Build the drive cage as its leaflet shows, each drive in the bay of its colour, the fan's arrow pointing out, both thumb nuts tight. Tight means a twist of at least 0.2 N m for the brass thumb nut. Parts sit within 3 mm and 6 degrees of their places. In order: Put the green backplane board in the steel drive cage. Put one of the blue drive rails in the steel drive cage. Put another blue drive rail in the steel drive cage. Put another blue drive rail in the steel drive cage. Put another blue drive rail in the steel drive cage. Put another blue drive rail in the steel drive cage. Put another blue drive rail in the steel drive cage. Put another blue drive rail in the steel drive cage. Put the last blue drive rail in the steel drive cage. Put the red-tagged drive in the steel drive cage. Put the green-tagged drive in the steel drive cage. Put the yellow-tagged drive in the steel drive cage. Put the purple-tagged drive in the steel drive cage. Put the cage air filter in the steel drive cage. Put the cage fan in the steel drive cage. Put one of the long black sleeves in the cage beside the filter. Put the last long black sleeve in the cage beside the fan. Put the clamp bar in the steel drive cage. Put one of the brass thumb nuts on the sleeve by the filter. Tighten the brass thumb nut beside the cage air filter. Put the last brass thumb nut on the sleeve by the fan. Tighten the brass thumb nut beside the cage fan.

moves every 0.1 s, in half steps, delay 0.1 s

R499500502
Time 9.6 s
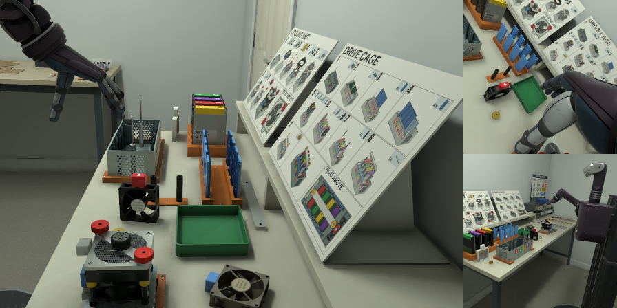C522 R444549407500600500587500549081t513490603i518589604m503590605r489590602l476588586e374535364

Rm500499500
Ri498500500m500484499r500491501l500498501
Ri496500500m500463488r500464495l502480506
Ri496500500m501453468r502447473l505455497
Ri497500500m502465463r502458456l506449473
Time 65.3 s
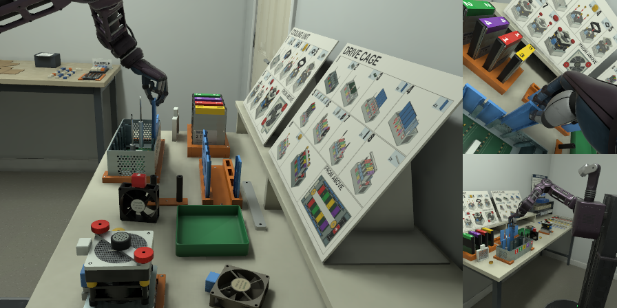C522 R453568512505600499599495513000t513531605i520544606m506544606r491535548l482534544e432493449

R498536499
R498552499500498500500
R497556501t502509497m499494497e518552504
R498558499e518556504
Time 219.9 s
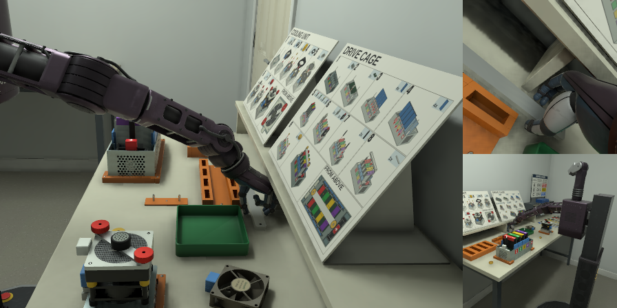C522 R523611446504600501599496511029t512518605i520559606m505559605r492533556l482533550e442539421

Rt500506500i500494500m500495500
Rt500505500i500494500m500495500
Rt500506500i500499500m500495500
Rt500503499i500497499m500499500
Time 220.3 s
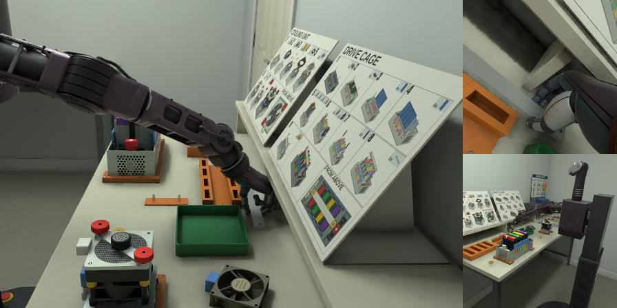C522 R523611446504600501599496511020t513522605i520554606m505554605r492533555l482533549e442539421

Rt501512497i499493498m500496498r500500499l500500499
Rt502520493i498488496m500492496r500500497l500500498
Rt503526490i498486495m500489495l501500498
Rr500500497l501500498
Rt502525491l501501498
Rr500500498
Rr500500498l500500498
hold
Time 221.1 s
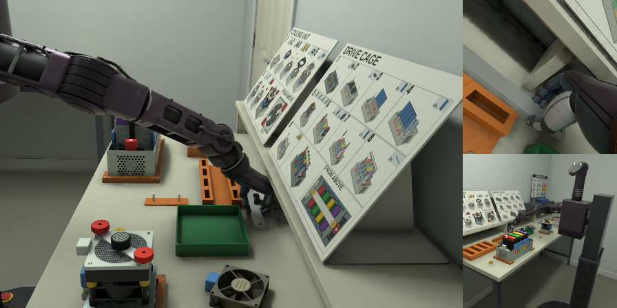C522 R523612446504600501599496511018t513523604i521554606m506554605r492533550l482533545e442539421

Rr500500498l500500498
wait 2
R497498501499500497500r500501499l500501499
R497496501500500496500
R496490498500500491500
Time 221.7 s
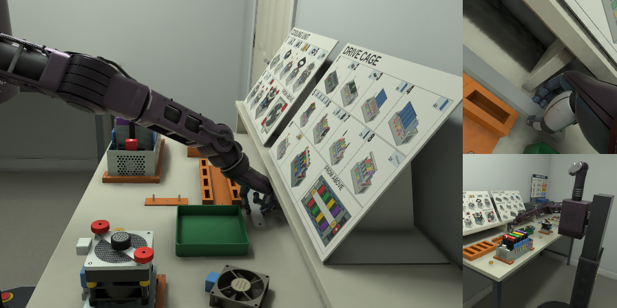C522 R523612446505600501599495511018t513523604i521554606m506554605r492534548l482534544e442539420

R494486499500500485500
R490484502501500483500t503524491r499501499l500501499
R488480503502500481500
R487476505502500486500
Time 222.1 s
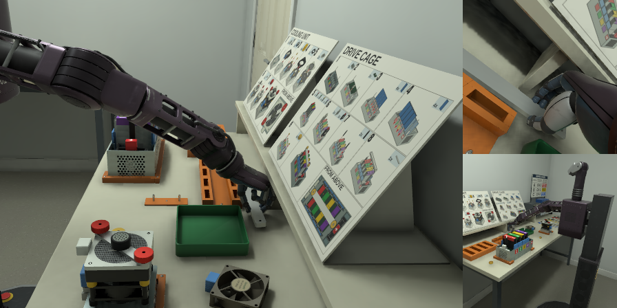C522 R522609446516599501598484511018t512523604i521553605m506554605r491535548l482535543e441535414

R487474505502500490500
R492478503
R495482502
hold
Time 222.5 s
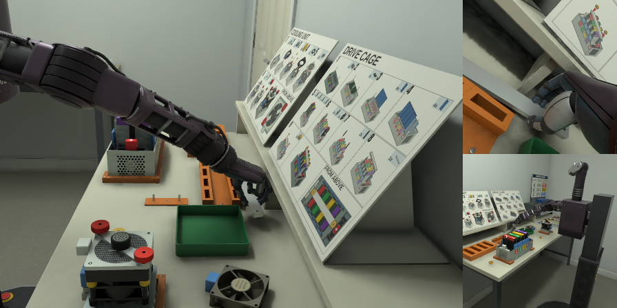C522 R520605446520598502597480511018t512523604i521553606m506554605r491535547l482535543e440534410

hold
R499494502
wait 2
R504506502499500502500
R507516499498500504500
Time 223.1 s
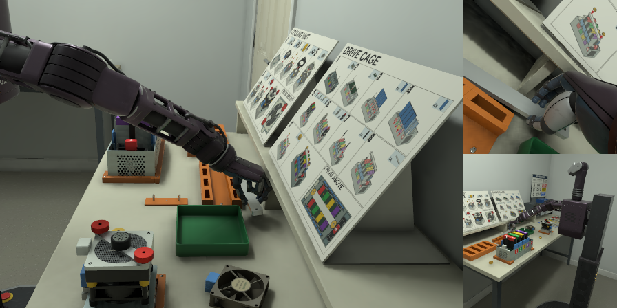C522 R521606446520598502597480511018t512523604i521553605m506554605r491535547l482535543e440534410

R511526496498500510500t504525491r500501499
R514522493500500515500
R514516484499500517500e505516531
R510508474498500514500
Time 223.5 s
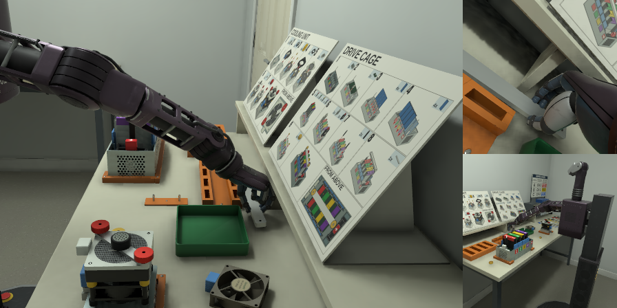C522 R523610444511599501599489511018t513523604i521553605m506554605r491536547l482535543e441536417

R504506462499500513500
R504502458
R505502460499500506500
R504502469
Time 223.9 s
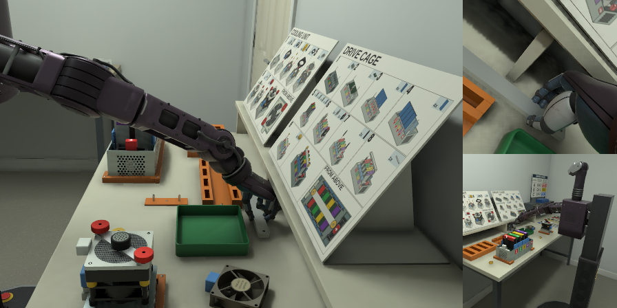C522 R524611436505600501599495511018t513523604i521553605m506554605r491536547l482535543e441540417

R501502483
Rt503519494i498490497m499492497
Rt501507499i499496499m500497499
Rt500499500i500501500m500501500
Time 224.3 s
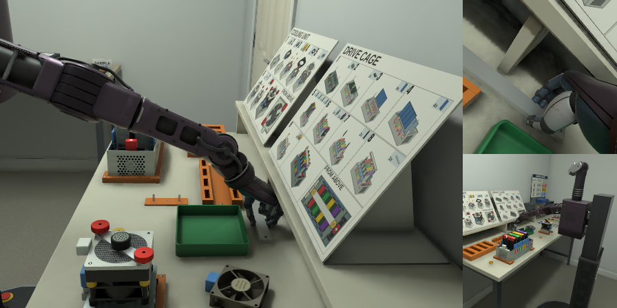C522 R525612434504600501599496511020t513522605i521554606m506554605r491536547l482535543e440542417

Rt500497500i500503500m500503500
Rt500495500i500505500m500505500
Rt500493500i500508500m500508500r500499503l500499503
Ri500506500m500505500
Rt499494500r500499506l501498505
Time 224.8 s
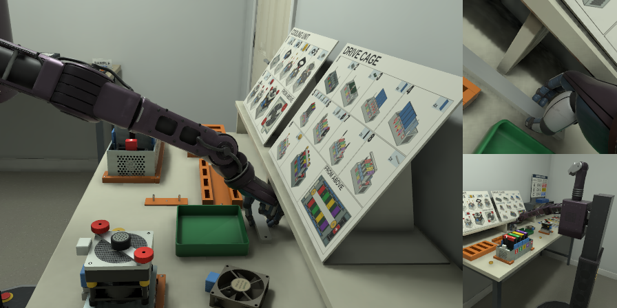C522 R525612434504600501599496511031t513518605i521561606m506561605r491535548l482535544e440542417

Ri499500500r500499503l500499502
R496498509r500500502l501498503
R494496517m499500500r500500502
R494496532t500499500
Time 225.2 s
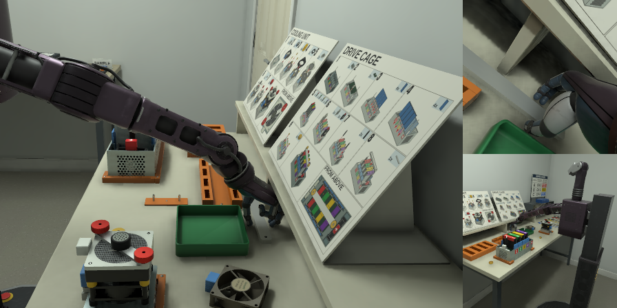C522 R525612435504600500599496511036t512514604i520562606m506562605r491534552l482533548e440541417

R493496543t500501500r500500502l500500501
R493498548t500503500
R494498541r500500501
R494500528l500501501
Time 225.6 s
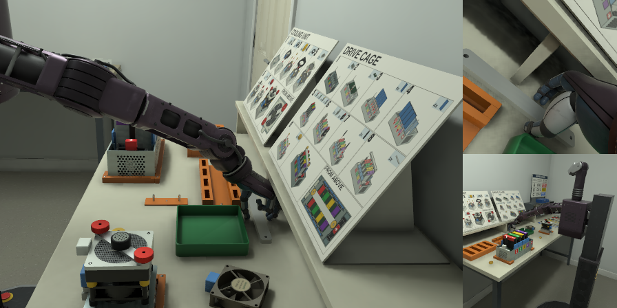C522 R524611443504600500599496511035t512515605i520562606m505562605r492534554l482532549e441540420

R496502518
Rr500500501
Rt501501500
hold
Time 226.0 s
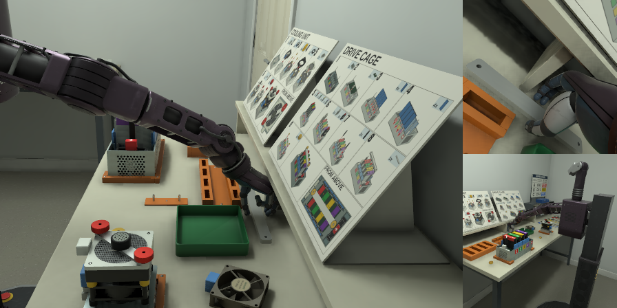C522 R523612445504600500599496511033t511516604i520562606m505562605r492534555l482533550e441540421

Rt502501500
hold
Rt501505500i500494500m500495500
hold
Rt501505500i500493499m500495500
Rt501505500i500493500m500495500
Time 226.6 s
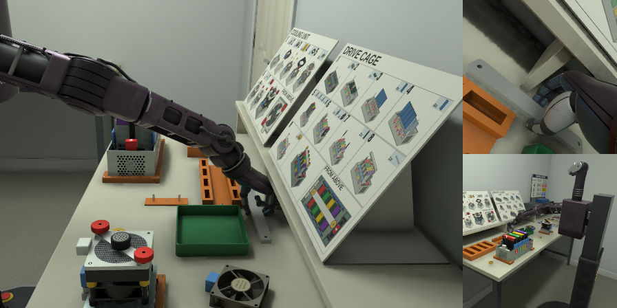C522 R523612446504600500599496511025t512520604i520556606m505558605r492534556l482533550e442540421

Ri500494500m500495500
Rt501500500i500500499m500495500
Rt500502500i500497499m500499500
Rt501508499i499494499m500498499r500500499l501500499
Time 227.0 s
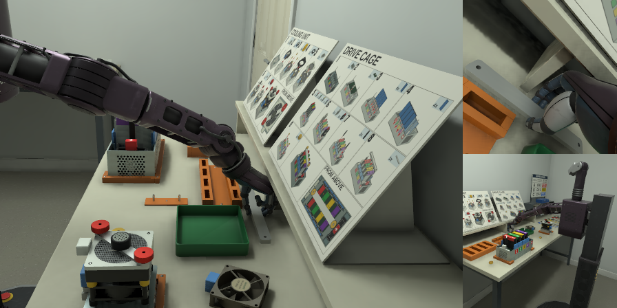C522 R523612446504600501599496511021t512520605i520554605m505554606r492534556l482533550e442540421

Rt501513497i499492499m500496498r500500497l501500498
Rt502516496i499491498m500494498
Rm500495498l501500498
Rt501516496i499490497m500494498r500500498l500500498
Rr500500498
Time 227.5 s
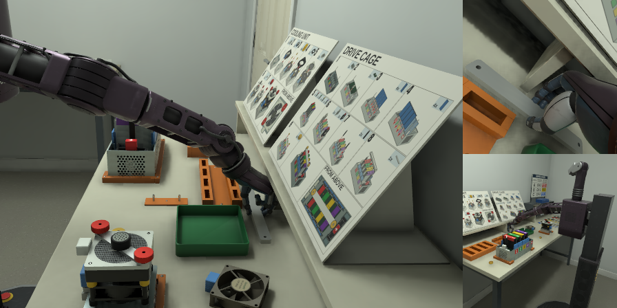C522 R523612446504600501599496511019t512521605i521553606m505553605r492534552l482533547e442540421

hold
Rr500500498l500500498
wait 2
R497498501499500497500t502516496r500501498l500501498
R496496500500500496500
R494492499501500489500
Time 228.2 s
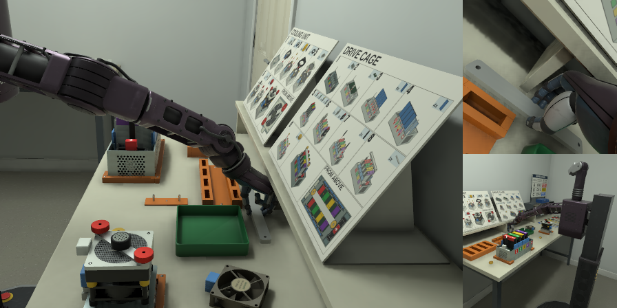C522 R523611446505600500599495511019t513521605i521552606m505553605r492535549l482534544e442539420

R491488500501500487500
R488482501501498483500r500501499l500501499
R486478502501498483500
R485472504502500486500
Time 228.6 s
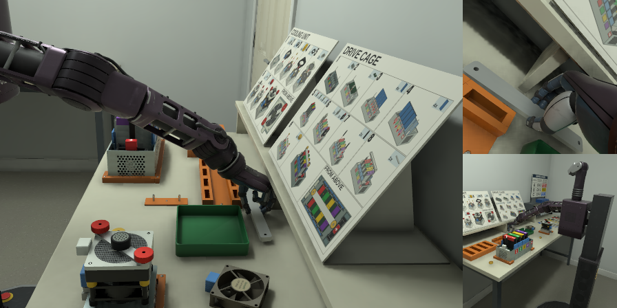C522 R522609445515599501598485511019t512521605i521552606m506553605r492536548l482535543e441535414

R483468503502500490500
R479464503
R472464503
R463464503500500504500
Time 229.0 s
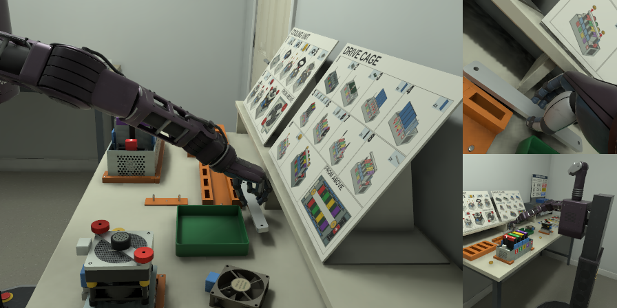C522 R519603446520598502597480511019t512521605i521552606m506553605r492536547l481535543e439532407

R459464503498500508500
R457460507499500513500
R459460507498500514500
R467466509498500514500
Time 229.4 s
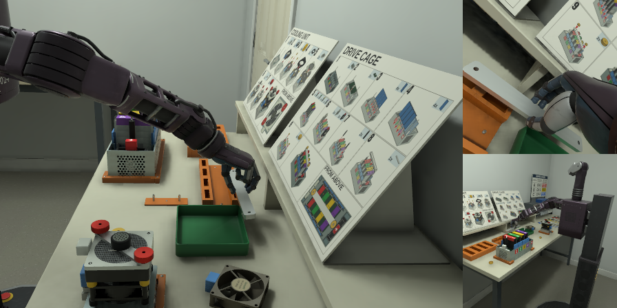C522 R510595446513599502599487511019t512521605i521552606m506553605r492536547l481535543e437525401

R477474507499500513500
R487486505
hold
hold
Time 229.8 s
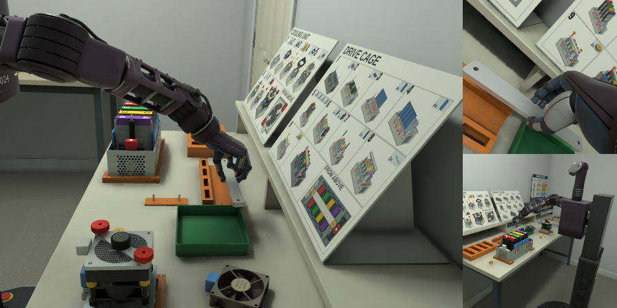C522 R507592447508600501599492511019t512521605i521552606m506553605r492536547l481535543e436521401

hold
R496472503
R496446505
R489422510
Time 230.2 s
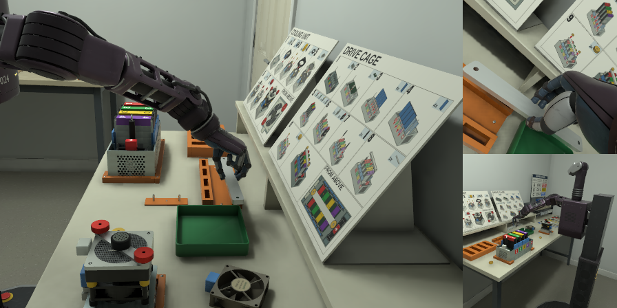C522 R507587447508600501599492511019t512521605i521552606m506553605r492536547l481535543e436519400

R477414520t503516496i497491497
R463418536
R452432551499500502500e493452506
R441454561e500462518
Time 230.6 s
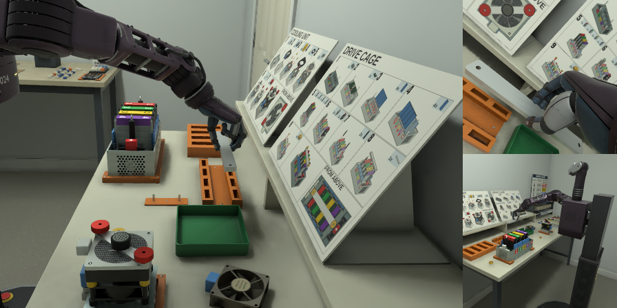C522 R501572453508600501599492511019t513521605i519553606m505553605r492536547l481535543e434510399

R435470569499502502500e504470524
R431484572e509482528
R429490571499502502500e511484534
R429492571e512484541
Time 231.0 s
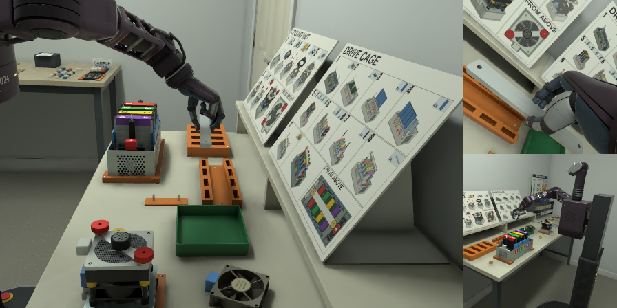C522 R486568469507600501599493509019t513521605i519553606m505553605r492536547l481535543e435505404

R429494571e513484548
R430494573499502502500
R430492573e511474562
R429492573e505460571
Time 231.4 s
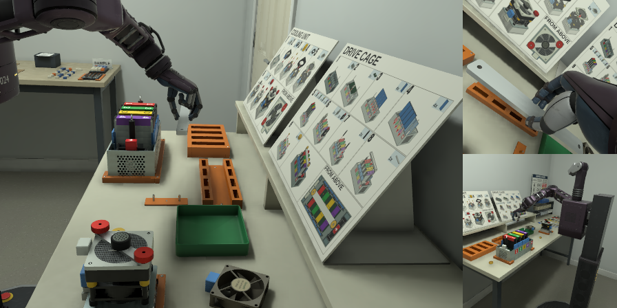C522 R474567481506600500599494509019t513521605i519553606m505553605r492536547l481535543e438501415

R429492571e496446584
R429494571499502502500e488444592
R429494573e485450594
R429492573e485468588
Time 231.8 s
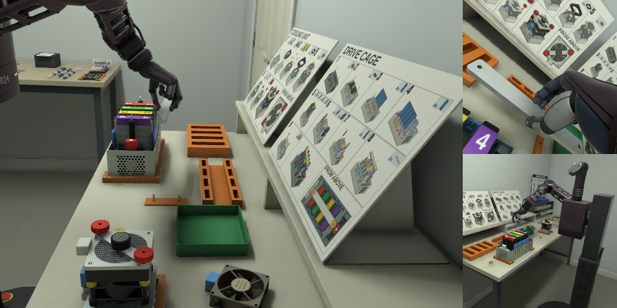C522 R460566495506600500600494508019t513521605i519553606m505553605r492536547l481535543e436491433

R429492571501502503500t501516495i499491497e479470587
R432494570e473474587
R433492568e486500573
R442494559e502526552
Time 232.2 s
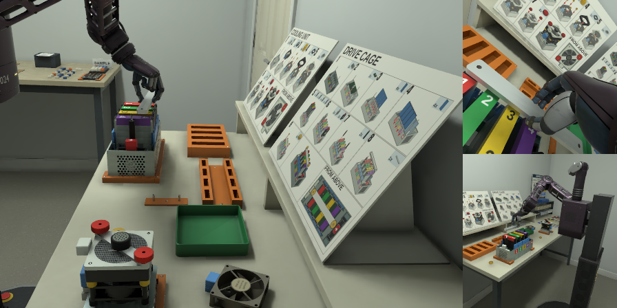C522 R446565509505600500600495507019t513521605i520553606m505553605r492536547l481535543e432487450

R455498545e509536537
R475510526e506528525
R488518512e505522518
R496514505
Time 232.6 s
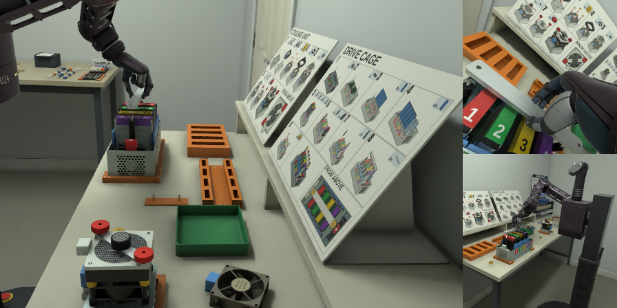C522 R440566516504600500600496507019t513521604i520553606m505553605r492536547l481535543e434493456

hold
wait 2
R496502500
R496504500498498499500
R496504500498496499500
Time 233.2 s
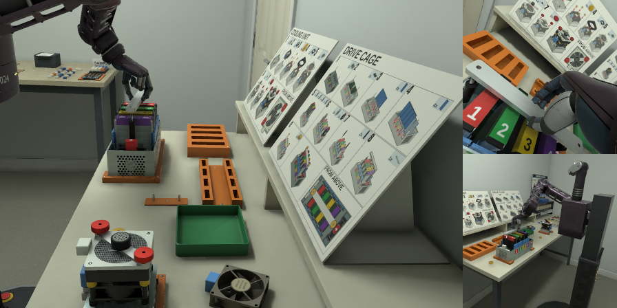C522 R440567516504600500600496507019t513521604i520553606m505553605r492536547l481535543e434494457

R496504498498494499500
R496508498
R498512499
R497514501
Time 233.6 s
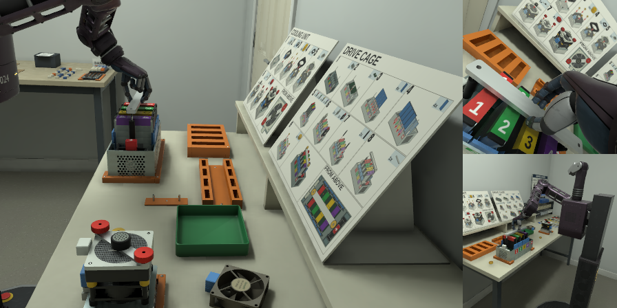C522 R440569515505600499599495510019t513521604i520553606m505553605r492536547l481535543e435495457

R499512502
hold
hold
R497500501
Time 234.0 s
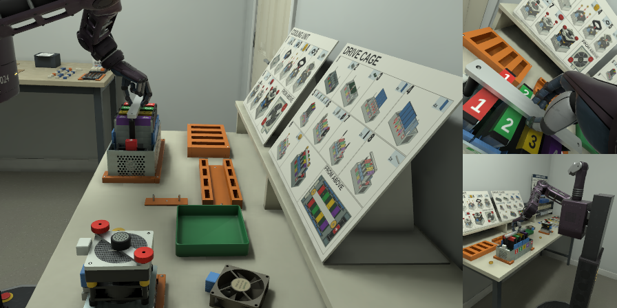C522 R440571515505600499599495510019t512521604i520553606m505553605r492536547l481535543e435496457

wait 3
R497504501
R497508501
R497510501
R499510502t501512497i500494498m500495498
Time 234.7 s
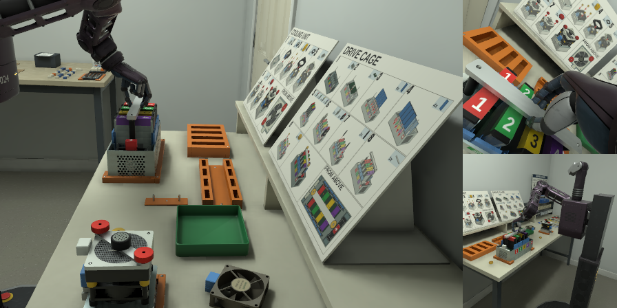C522 R439572515505600499599495510019t512521604i520553606m505553605r492536547l481535543e435497458

Rt500504499i500498499m500498499
Rt500499500i500501500m500501500
Rt500497500i499503500m500503500
Rt500495500i499505500m500505500
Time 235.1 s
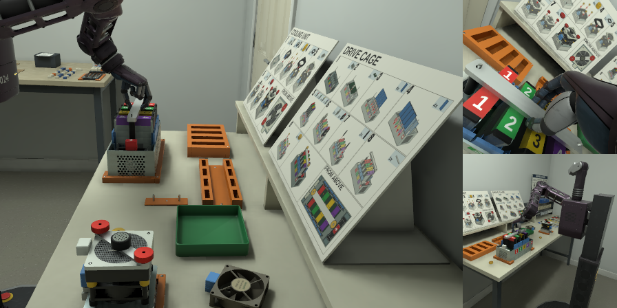C522 R440573516505600499599495510023t512519605i520554606m506555605r492536547l481535543e435498458

Rt501493500i500511500m500509500r500500501l500499503
R498500499t500497500i500508500m500507500r500498505
Rt501500500i500504500m500504500r500499504l501498505
Rt500502500l500500503
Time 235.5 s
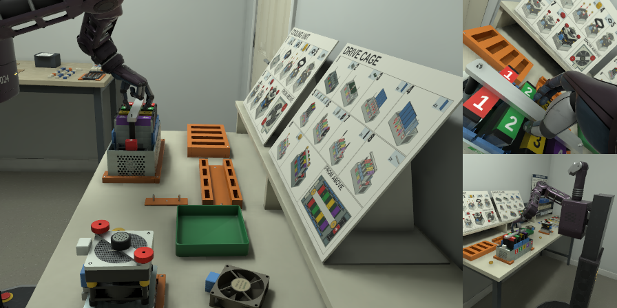C522 R439574515505600499599495510036t513514604i520563606m506563605r492534551l482534546e435498458

Rr500500502l500500502
Rl500500501
Rr500500502l500500501
Rr500500502
Rl500500501
R499488502r500500502l501499501
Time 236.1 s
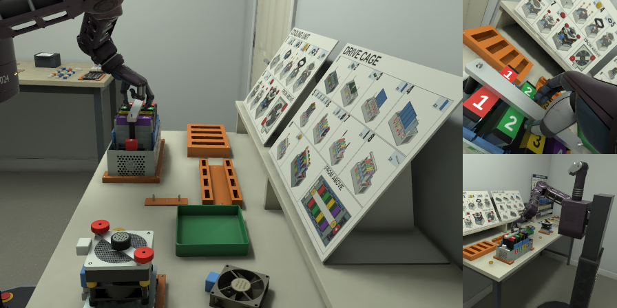C522 R439574515505600499599495510035t513516605i520563606m506563605r492534554l481534549e435498458

R502466501l501499501
R513456501500494500500
R530462501499486502500e510496460
R552478502500476504500t500499500m500501500e511498452
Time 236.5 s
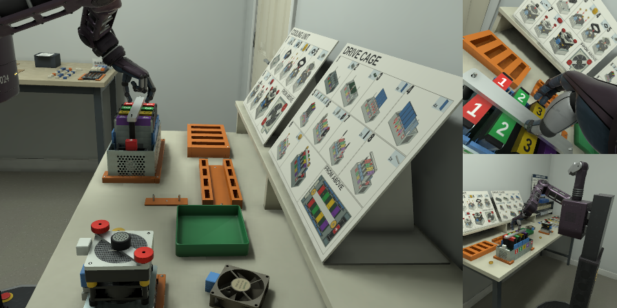C522 R442567516505600499599496514035t513516605i520563606m506563605r492534556l482533550e435495454

R572490503500468504500e513502449
R580496504501464503500e513508453
R573498505501466503500e512516459
R558504503501472503500
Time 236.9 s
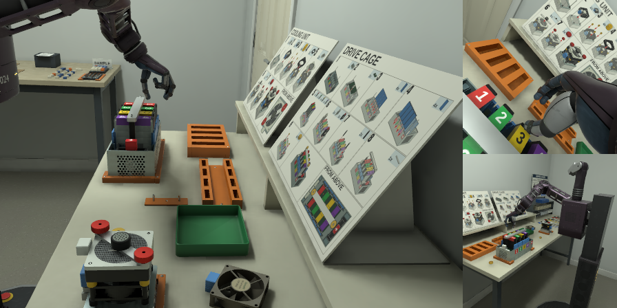C522 R457565516501600500593499536036t513515605i520563606m506564606r492534556l482533550e438496444

R539510503499482502500
R523512502500490500500
hold
hold
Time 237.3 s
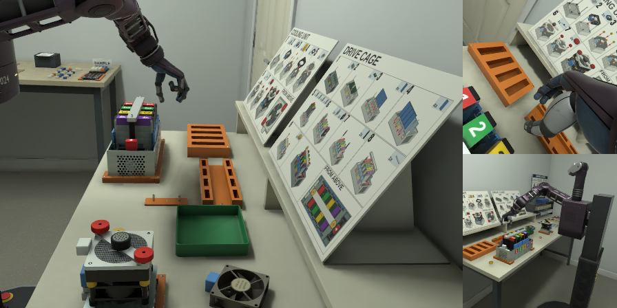C522 R463567517500600500590500544036t513515605i520563606m506564606r492534556l482533550e439499442

hold
hold
hold
R496500503
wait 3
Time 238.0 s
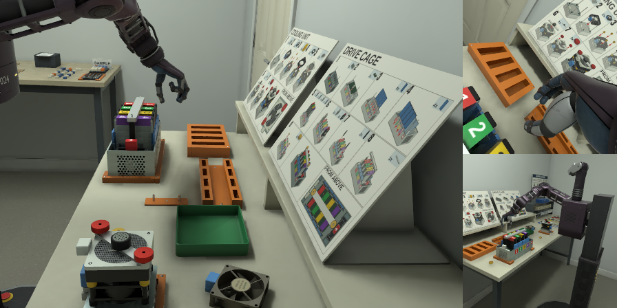C522 R463567517501600500590499544036t513515605i520563606m506564606r492534556l482533550e439500442

B500501500
B498507500
B494519500
B490532501
R492498512 B487543501
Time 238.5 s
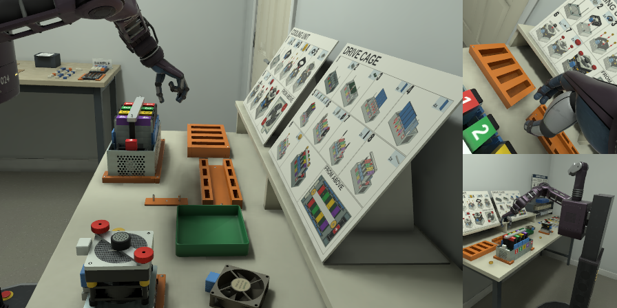C522 R460567523500600501590499544036t513515605i520563606m506564606r492534556l482533550e436500450

B485552501
B484557501
B483558502
B483555501
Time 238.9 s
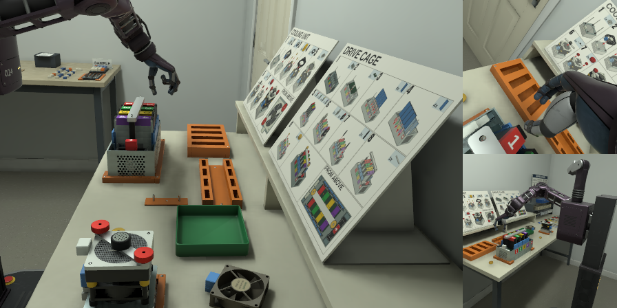C522 R451567545501600500590499545036t513515605i520563606m506564606r492534556l482533550e427499473

B485551501
B488542501
B491531501
B494518500
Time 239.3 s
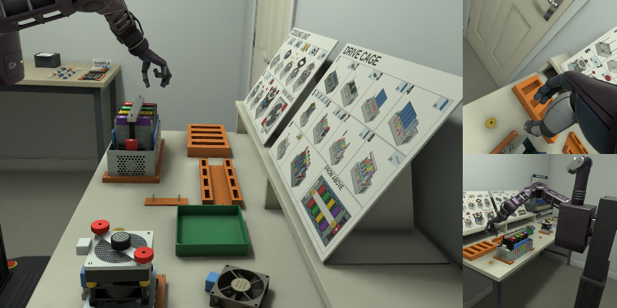C522 R442567567501600500589499545036t513515605i520563606m506564606r492534556l482533550e419499491

hold
hold
hold
hold
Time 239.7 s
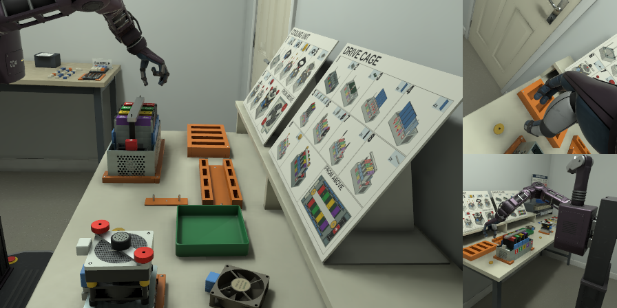C522 R441567567501600500589499545036t513515605i520563606m506564606r492534556l482533550e418499492

hold
hold
hold
hold
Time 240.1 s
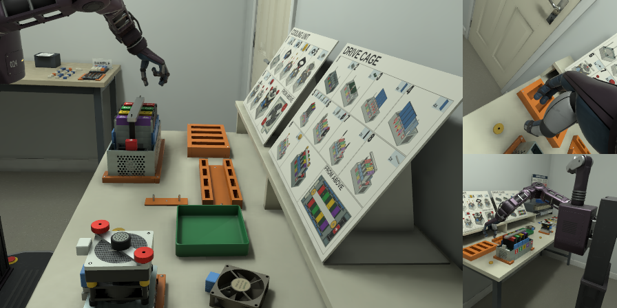C522 R441567567501600500589499545036t513515605i520563606m506564606r492534556l482533550e418500492

R497484501
R497474501
R497492501
R498526499
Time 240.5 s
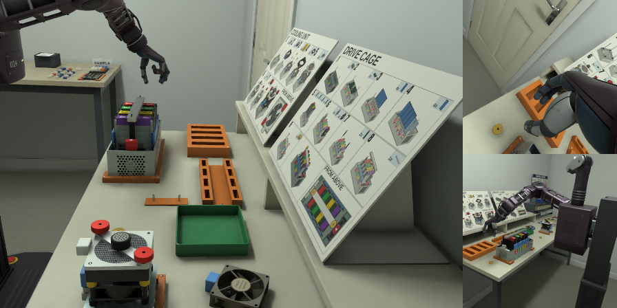C522 R441564567501600500589499545036t513515605i520563606m506564606r492534556l482533550e418498492

R500564500
R500588500500502500500e514552518
R499602502e514562518
R499604502e515582509
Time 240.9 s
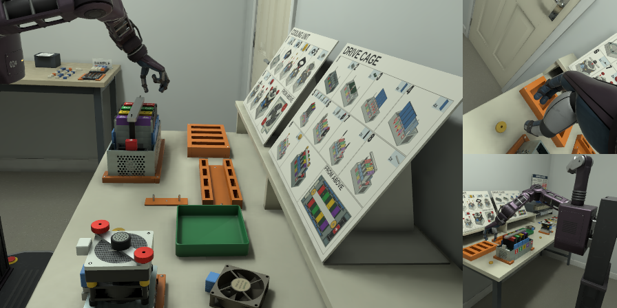C522 R441578567500600500590500544036t513515605i520563606m506564606r492534556l482533550e420508495

R499604502e514594504
R500596500e509596500
R498578499
R498556499501502498500e500564496
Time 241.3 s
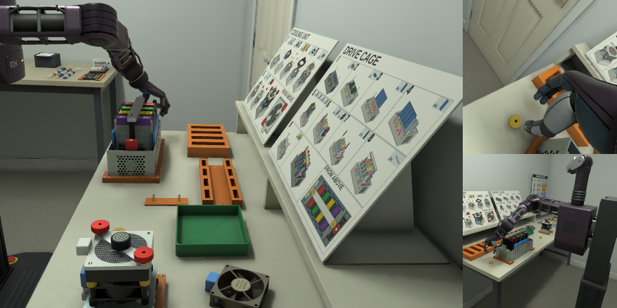C522 R442598567500600500590500544036t513515605i520563606m506564606r492534556l482533550e422526495

R498528499e500536496
hold
R497500501500500500500
hold
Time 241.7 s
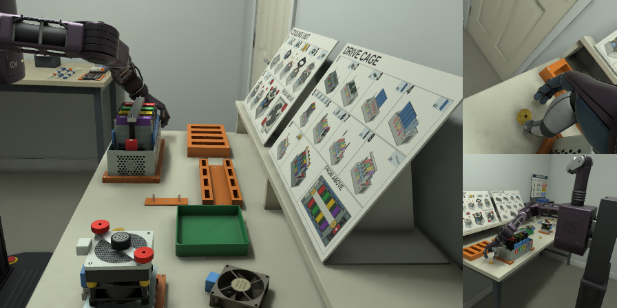C522 R442603567501600500590499543036t513515605i520563606m506564606r492534556l482533550e422530495

hold
R497518501
R496538500499498502500t500505500i500493500m500494500
R496542500
